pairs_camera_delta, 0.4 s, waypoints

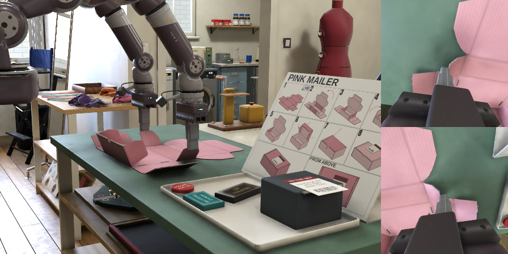R 6 51 1386, 3 98 18, 51 14 -85, 0. L -156 3 1655, 1 98 19, 51 16 -85, 0. Base. Camera 357, 0 -98 -18

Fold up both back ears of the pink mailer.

R: position x=-2 y=+2 z=+4 rotation rx=+2.3 ry=-0.3 rz=+1.6 | L: position x=+4 y=+3 z=-3 rotation rx=-2.2 ry=+0.6 rz=-1.5 | base forward=+0 left=+0 turn_left=+0.0
